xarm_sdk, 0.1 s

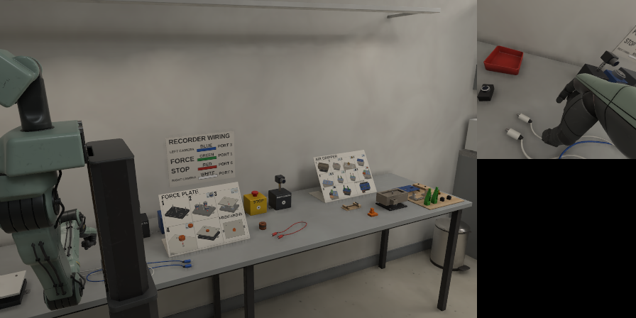R 16 -643 901, 17 -10 -98, -53 -85 0, 48, tips 20 10 149, 20 102 150, 8 53 90, -14 48 80. Base. Camera -59 903 1707, -40 -87 -28, -90 43 -3
arm.set_servo_cartesian([15.8, -642.6, 900.9, -179.7, -11.5, -32.1])
arm.set_gripper_position(353)
arm.move_thumb(19.9, 10.2, 148.8)
arm.move_index(19.6, 101.8, 150.1)
arm.move_middle(7.8, 52.6, 89.9)
arm.move_ring(-13.5, 48.4, 80.0)
base.move(0.0, 0.0, 0.0)

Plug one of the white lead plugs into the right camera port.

arm.set_servo_cartesian([18.8, -644.6, 897.7, -179.7, -11.5, -32.1])
arm.set_gripper_position(354)
arm.move_thumb(19.9, 10.0, 148.8)
arm.move_index(18.9, 101.8, 150.0)
arm.move_middle(7.8, 52.1, 89.8)
arm.move_ring(-13.5, 48.4, 79.6)
